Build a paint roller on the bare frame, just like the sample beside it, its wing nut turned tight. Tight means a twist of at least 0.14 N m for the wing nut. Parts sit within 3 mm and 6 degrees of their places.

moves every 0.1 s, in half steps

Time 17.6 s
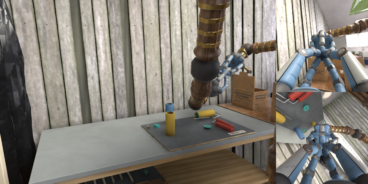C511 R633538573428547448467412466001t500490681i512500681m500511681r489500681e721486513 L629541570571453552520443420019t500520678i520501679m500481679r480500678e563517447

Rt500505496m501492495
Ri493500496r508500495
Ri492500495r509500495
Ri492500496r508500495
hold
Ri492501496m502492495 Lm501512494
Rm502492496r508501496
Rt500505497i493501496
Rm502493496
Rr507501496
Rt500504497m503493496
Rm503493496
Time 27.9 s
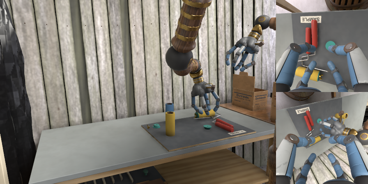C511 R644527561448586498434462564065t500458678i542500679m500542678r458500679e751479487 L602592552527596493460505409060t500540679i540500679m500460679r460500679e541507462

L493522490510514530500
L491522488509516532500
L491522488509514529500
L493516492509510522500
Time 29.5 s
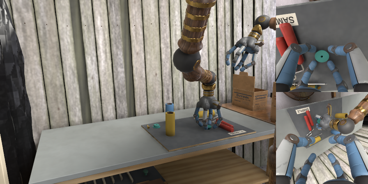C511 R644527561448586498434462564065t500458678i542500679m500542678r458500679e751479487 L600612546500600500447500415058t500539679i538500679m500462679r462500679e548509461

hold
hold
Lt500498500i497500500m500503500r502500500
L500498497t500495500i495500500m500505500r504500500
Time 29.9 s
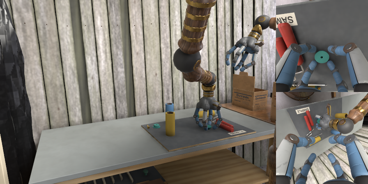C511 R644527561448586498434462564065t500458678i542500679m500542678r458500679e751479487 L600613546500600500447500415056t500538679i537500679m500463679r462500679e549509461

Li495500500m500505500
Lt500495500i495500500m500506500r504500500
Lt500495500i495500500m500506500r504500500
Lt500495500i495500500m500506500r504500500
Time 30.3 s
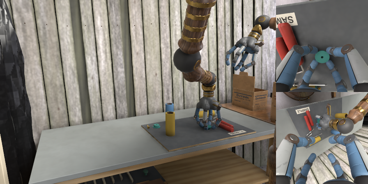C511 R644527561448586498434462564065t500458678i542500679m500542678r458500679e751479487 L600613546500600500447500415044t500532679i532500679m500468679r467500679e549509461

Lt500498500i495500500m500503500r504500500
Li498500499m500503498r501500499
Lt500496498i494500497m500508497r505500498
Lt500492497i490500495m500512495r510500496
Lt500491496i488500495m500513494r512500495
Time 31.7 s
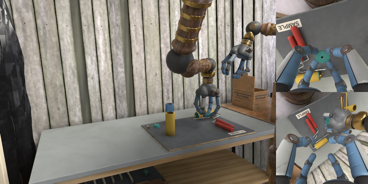C511 R637541561460592499445477580065t500458678i542500679m500542678r458500679e745483492 L598590546500600501437501422040t500530679i529500679m500471679r469500678e541510458

R466560495490530480500 L472398491497526500500
R465562494490530480500e453520537 L457406488497528500500e453488503
R466562495490530480500e450520538 L433424483498528499500
R465560494490530480500e442524534 L411446479498528499500
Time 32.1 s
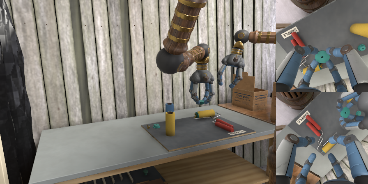C511 R631553560472596499461490591065t500458678i542500679m500542678r458500679e734488499 L589573544500600501424501435040t500530679i529500679m500471679r469500678e531509455

R465560494490530480500e438524534 L399468475497526500500
R466562495490530480500 L395482474499524502500
R468562496490530480500 L395490474499524502500
R466560495490530480500 L395492474499524502500
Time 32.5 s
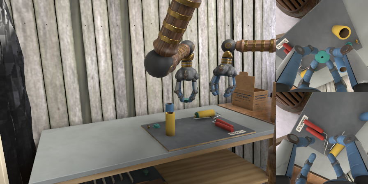C511 R623569560489599494486504599065t500458678i542500679m500542678r458500679e720494505 L564568538501600501412501453040t500530679i529500679m500471679r469500678e519511445

R467562498490530480500 L397494474497522500500
R468564496490530480500e425516527 L403494476497520500500e451490472
R472562497491530481500e427512525 L427494481499516502500
R475564497491530481500e426512523 L452494487499510502500
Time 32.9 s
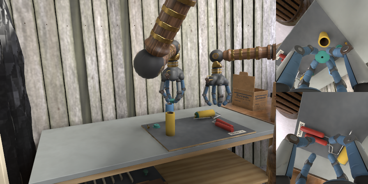C511 R618582559500599487507513599065t500458678i542500679m500542678r458500679e704498511 L546567534501600501406501465040t500530679i529500679m500471679r469500678e510510437

R480564497491530481500 L478496493499506502500
R484560498490528483500
R488546499494520488500
R494530498498512493500
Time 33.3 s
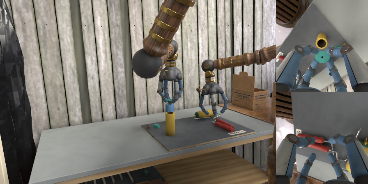C511 R614596559510597478530518594065t500458678i542500679m500542678r458500679e689500514 L543567534500600500406500467040t500530679i529500679m500471679r469500678e508510436

R497512498500506497500
R500502497 L501498496
hold
hold
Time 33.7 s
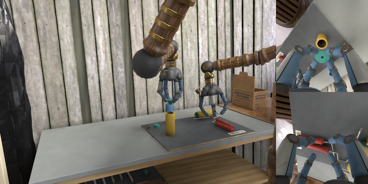C511 R614597559510597478532518593065t500458678i542500679m500542678r458500679e688500514 L544567533500600500406500467040t500530679i529500679m500471679r469500678e508510436

hold
hold
R501498498 L500500500
hold
R501498498
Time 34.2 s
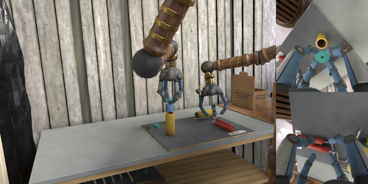C511 R614597559510597478532518593065t500458678i542500679m500542678r458500679e688500514 L544567534500600500406500467040t500530679i529500679m500471679r469500678e508510436

L501498498
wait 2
R499508492 L497510490
R498520486 L496524482
R498534479 L492542474
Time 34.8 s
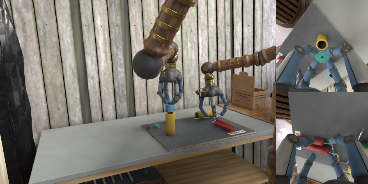C511 R614600558510597478532518593065t500458678i542500679m500542678r458500679e687501513 L543570532500600500406500467040t500530679i529500679m500471679r469500678e509511434

R498542479e484506495 L490552470
R498536486 L495548479t500491495m500511495r511501495
R499524494 L498534493t500493497i492500497m500508497r508501497
R501518498 L501524498t500498499i497500499m500503499r503500499
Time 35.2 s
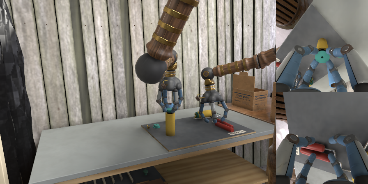C511 R614607555510597478532518593065t500458678i542500679m500542678r458500679e685503511 L542579529500600500406500467040t500530678i529500679m500470679r469500678e511514429

R501514498 L501518498t500501500i501500500m500499500r499500500
L500510497t500501500i501500500r499500500
R500500497 Lt500502500i502500500m500499500r498500500
Lt500503501i502500500m500498500r498500500
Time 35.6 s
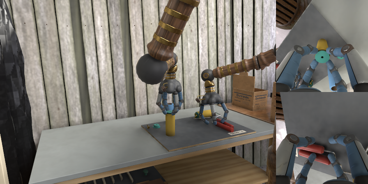C511 R614610555510597478532518593065t500458678i542500679m500542678r458500679e684503511 L542582529500600500406500467044t500532679i531500679m500468679r467500679e512514428

Lt500506500i506500500m500493500r494500500
Lt500510500i511500500m500489499r489500500
Lr492500500
Lm500494500
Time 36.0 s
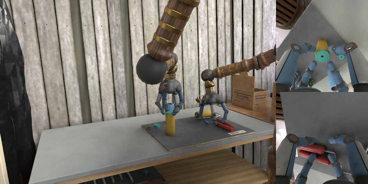C511 R614610555510597478532518593065t500458678i542500679m500542678r458500679e684503511 L542583529500600500406500467059t500540679i538500679m500461679r460500679e512514428

L500496497t500501500
R496498495 L501484498
R492498494 L498468503500498500500t500497500i497500500m500502500r502500500
R487498490 L485458527500486500500t500495500i495500500m500505500r505500500
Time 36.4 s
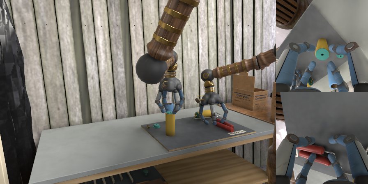C511 R613610555510597478532518593065t500458678i542500679m500542678r458500679e683503511 L542579529500600500406500466065t500542679i542500679m500458679r457500679e511514429

R482498487 L471458553500474500500i496500500
R476500485 L461474576500470500500t500497499i496500499m500504499r503500499
R475500487 L455492588500468500500t500499500i499500500m500501500r501500500e485456584
R475500484r501500500 L455506588501464498500e492454581
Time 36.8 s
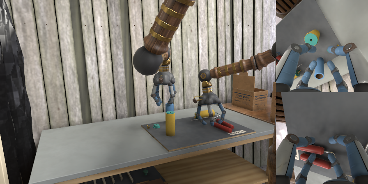C511 R609610552510597478532518593065t500458678i542500679m500542678r457500679e680504511 L535574542500600499414499450056t500538679i537500679m500462679r462500678e509506444

R476500482 L458516584503464500500
R474500481 L465534568503464500500
R474500481 L471552553504464501500
R476500482r502500500 L478572536503464502500
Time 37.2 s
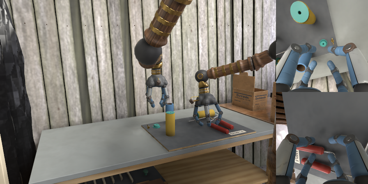C511 R603610549511597478531518593065t500458678i542500679m499542678r457500679e677504511 L526579560501600499431500428056t500538679i538500679m500462679r462500679e511499458

R476500482e480496507 L486584522502466501500
R479502485 L492570511503474502500
R484502488r502499500 L495546504503484502500
L497524498
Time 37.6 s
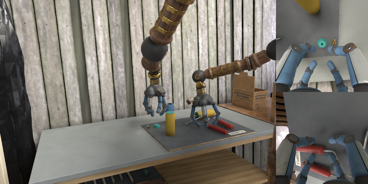C511 R598609547511597478532518593065t500458678i542500679m500542678r458500679e674504511 L524596565500600499450499414056t500538679i538500679m500462679r462500679e518497465

L498508496
hold
hold
R506498499502500501500 Lt500497500i497500500m500502500r502500500
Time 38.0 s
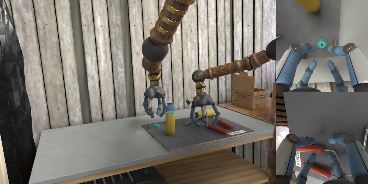C511 R597609546511597478531518593065t500458678i542500679m500542678r458500679e674504511 L523597565500600500450500413056t500538679i538500679m500462679r462500679e518498464

R514496501505500504500 L500498497500498500500t500495500i495500500m500505500r505500500
R524500495512496507500 Lt500495500i494500500m500505500
R531504485520490510500r499500500e564518468 Lt500495500i494500500m500505500r505500500
R534508468522490511500e576514464 Lt500496500m500505500r505500500
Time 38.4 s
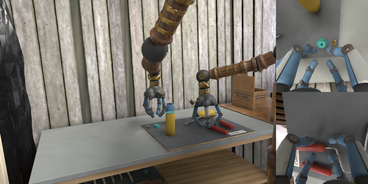C511 R602610546507599487527511596065t500458678i542500679m500542678r460499679e684507506 L523597565500600500451500413046t500532679i532500679m500467679r466500679e518498464

R535510456519492511500e574514457 Lt500498499i497500499m500503499r502500499
R530512455516492509500e558512458 Lt500492496i488500495m500512495r511500495
R522510464511494506500 Lt500498499i497500499m500503499r502500499
R511504478 Lt500495498i492500497m500508497r508500497
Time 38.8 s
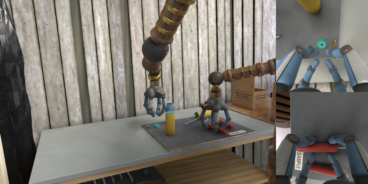C511 R608612538500600499522501598065t500458678i542500679m500542678r459499679e699509497 L524597565500600500451500413032t500526677i525500677m500474677r473500676e518498464

Lt500492497i489500494m500511495r511500495
Lt500503502i505500502m500496502r497500502
Rt500502500i497500500m500498500r503501500 Lr493500504
Rt500504500i495500500m500496500r505501500
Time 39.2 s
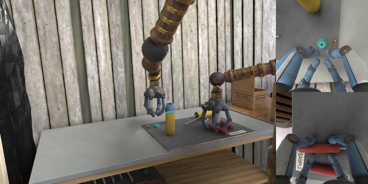C511 R608613537500600500521500598065t500458678i542500679m500542678r459499679e699510497 L523597565500600500451500413027t500524677i521500675m500478676r477500675e518498464

Lt500503501
Rt500504500i495500500m500496500r505500500
Rt500504500i495500500m500496500r505500500
Ri495500500m500496500r505500500
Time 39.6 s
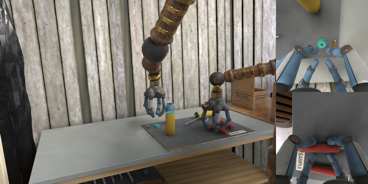C511 R608613537500600500521500598054t500464678i536500679m500537679r465500679e699510497 L523597565500600500451500413038t500529679i529500679m500471678r471500678e518498464

Rt500504500i495500500m500496500r505500500
Rt500504501i495500500m500496501r505500500
Rt500504501i495500500m500496501r505500500
Rt500505500i499500500m500495500r501500500
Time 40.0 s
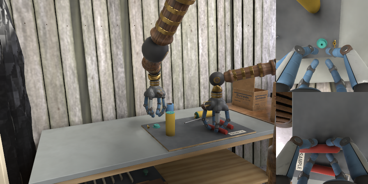C511 R608613537500600500521500598047t500468679i532500679m500533679r469500679e699510497 L523597565500600500451500413038t500529679i529500679m500471678r471500678e518498464

Rt500499499m500494499
Rt500505498i493501497m501494497r508499497
Rt500512494i481501491m501484492r519499491
Rt500520491i472501486m501475487r528499485
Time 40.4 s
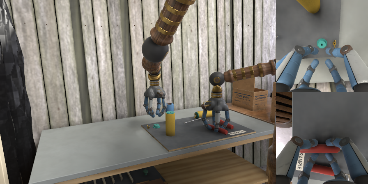C511 R608613537500600500521500598040t500470679i529499678m499529678r471501679e699510497 L523597565500600500451500413038t500529679i529500679m500471678r471500678e518498464

Rt500520489i471501484m501473485r530498483 L501500496
Rt500518490i475504486m504476486r528495484 L502510491
Rt500517491i478507488m506478488r526492485 L503522485
Ri479509488r525489486 L508544476
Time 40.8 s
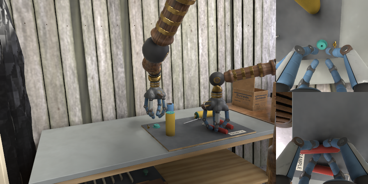C511 R608613537500600500521500598031t500474677i523495676m496524676r475506677e699510497 L524600564500600500451500413038t500529679i529500679m500471678r471500678e519499464

Ri479510488 L509560472
Rm507479489r525488486 L504554481
Ri479511487r525487485 L500536493
L500524497
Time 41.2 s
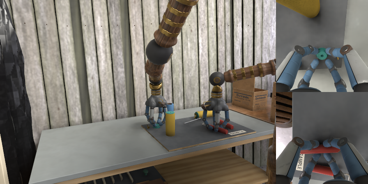C511 R608613537500600500521500598031t500474677i523495676m496524676r475506677e699510497 L525611560500600499451500413038t500529679i529500679m500471678r471500678e522500464

Ri479512488m508479488r525485485 L500514497
L500504497
Ri479514487m509479488r525484484
Rr526483484
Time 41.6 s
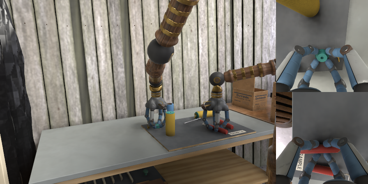C511 R608613537500600500521500598031t500474677i523495676m496524676r475505677e699510497 L525614560500600500451500413038t500529679i529500679m500471678r471500678e523500465

hold
Rt499517491i479515487m510479488r525481484
hold
Rt499517491i479516487m511480488 L501498496
hold
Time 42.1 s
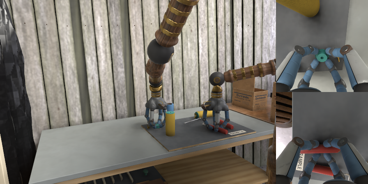C511 R608613537500600500521500598032t500473677i523495676m496524676r475505677e699510497 L525614560500600500451500413038t500529679i529500679m500471678r471500678e523500465

Rt499517491i479517487r526481484
hold
Rt499517491i479518487m512480488
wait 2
Rt499517491i479519487m513479488
L500500497
hold
Rt499517491m514479488
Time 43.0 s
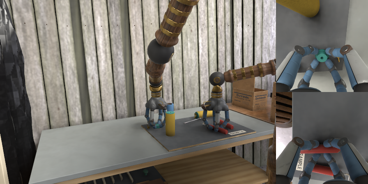C511 R608613537500600500521500598032t500474677i523496676m496525676r475505677e699510497 L525614560500600500451500413038t500529679i529500679m500471678r471500678e524500465

Rt499517491m515479488
Rt499517491
Rt499517491 L501500496
Rt499517491m516479488
Rt498517491 L501498496
Rt498517491 Lt500498500i498500500m500502500r502500500
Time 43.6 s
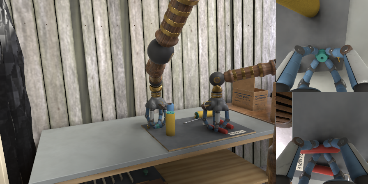C511 R608613537500600500521500598032t500474677i523496676m496525676r475505677e699510497 L525614560500600500451500413038t500529679i529500679m500471678r471500678e523500465

Rt498517491i478519487 Lt500495500i496500500m500504500r504500500
Rt498517491m517479488r525481484
Rt498517490 L500498497t500498500i495500500m500504500r505500500
Rt498517490 Lt500498498i496500498m500504498r503500498
Rt498517490i478519486 Lt500495497i492500496m500508496r508500496
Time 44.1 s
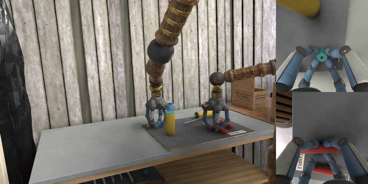C511 R608612537500600500521500598032t500474677i524496677m497525677r475505677e699510497 L525613560500600500451500413034t500527679i526500680m500473679r473500679e523500465

Rt498517490m518479487 Lt500491496i488500494m500512494r512500494
Rt498517490 Lt500492496
Rt498517490 Lm500510495r511500495
Rt498517490
Rt498517490
Rt498517490
Rt498517490
R500500497t498517490
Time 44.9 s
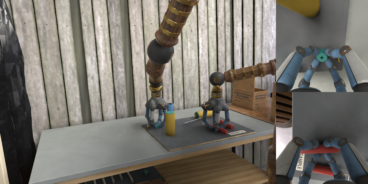C511 R608612537500600500521500598032t500474677i524496677m497525677r475505677e699510497 L525614560500600500451500413032t500526678i525500679m500474678r474500678e523500465

R497500490t498517490
R496500482t498517490
R495500476t498517490
R495500476t498513493i482510490m509483491r521489488
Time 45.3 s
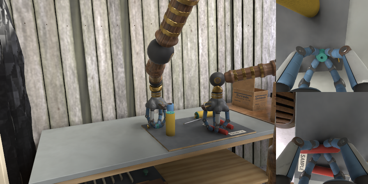C511 R607613533500600500521500598032t500474677i524496677m497525677r475505677e699510495 L525614560500600500451500413032t500526678i525500679m500474678r474500678e523500465

R496500485500500500500t499504498i494504498m504494498r507496497
Rt500499500i501500500m500501500r499500500
Rt500499500r499499500
R500500497t500498500i502501500m501502500r498499500
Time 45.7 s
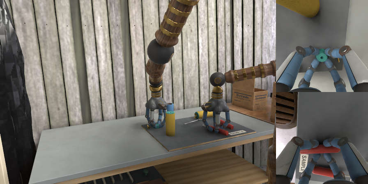C511 R607612532500600500521500598035t500472677i524495677m495526677r473507678e699511495 L525614560500600500451500413032t500526678i525500678m500474678r474500678e523500465

Rt500498500i503501500m502502500r498498500
Rt500494500i508502500m502506500r493497500
Rt500492501i511504502m504509501r491495501
Rt500493501i510505502m504509502r491494501
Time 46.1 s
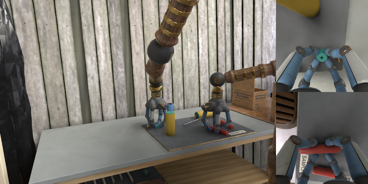C511 R607613532500600500521500598049t500465678i533497678m498533677r466503678e699511495 L525614560500600500451500413032t500526678i525500679m500474678r474500678e523500465

Rt500498501i505503502m502505502r495497501
Rr499499501
R501500498
R503502500
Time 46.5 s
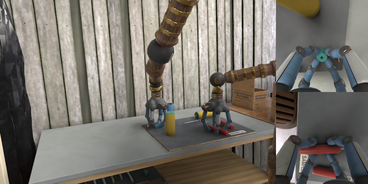C511 R607613532500600500521500598053t500464678i536499679m500537679r464501679e699511495 L525614560500600500451500413032t500526678i525500679m500474678r474500678e523500465

hold
Rr500499500
Rt500502501i497501500m500497500r504499500
Rt500504501i495501500m500495500r506500500
Rt500505500i495500500m500495500
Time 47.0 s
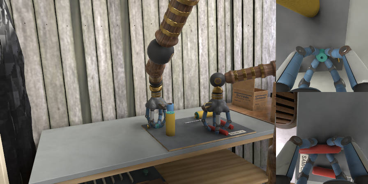C511 R607613532500600500521500598047t500467679i534500679m500534679r467500680e699511495 L525614560500600500451500413032t500526678i525500679m500474678r474500678e523500465

Rt500506500i495500500m500494500r506500500
Rt500506500i499500500m500494500r501500500 Lt500493497i489499494m499510495r510501495
Rt500501499i498500499m500498499r503499498
Rt500508495i487500494m501488494r514499493
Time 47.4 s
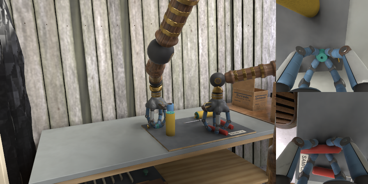C511 R607613532500600500521500598042t500470680i532500679m499531679r469501679e699511495 L525614560500600500451500413032t500526678i525500678m500475678r474500678e523500465

Rt500515491i477500488m501478488r525499487
Rt500520489i471501484m501472484r530499484
Ri475503487m502475486r528497485
Ri478507488m504477487r526493486
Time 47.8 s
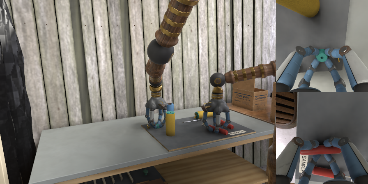C511 R607613532500600500521500598032t500474677i525495676m497525676r474506677e699511495 L525614560500600500451500413032t500526678i525500678m500475678r474500678e523500465

Rt500516492i479508489m505478488r524490487
Ri479509489r524489487
Rm506478488 L500496497
R500484497499500502500i479510488r524488486 L500482497
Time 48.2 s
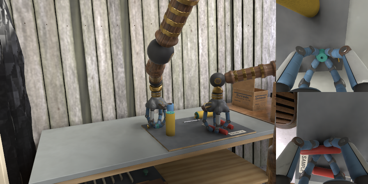C511 R607613532500600500521500598032t500474677i525496676m497525676r474505677e699511495 L525613560500600500451500413032t500526678i525500678m500475678r474500678e523500465

R500470497496500505500 L501464496500502500500e482498491
R498470499492500514500i479511488r524486485 L502438497500508500500
R498476499485502524500 L504416498500512500500
R500480497481502529500i479512488m508478487r525485485 L507404498500516500500
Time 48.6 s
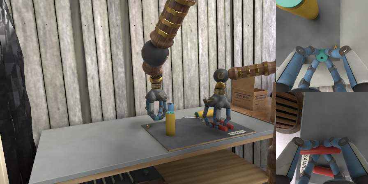C511 R606607532487599491521511597033t500473677i525496676m497525676r474505677e705510493 L525598560500600501445500416032t500526678i525500678m500475678r474500678e518501459

R498480499482502531500 L507400498500520500500i490500495
R498482499482504531500t500517491i479513488r525483485e523498485 L508398499498520499500
R497482498480504530500 L507398500498520499500e471478509
R497482498480502530500i479514488m509478488r525482485 L507400500498520499500e470474513
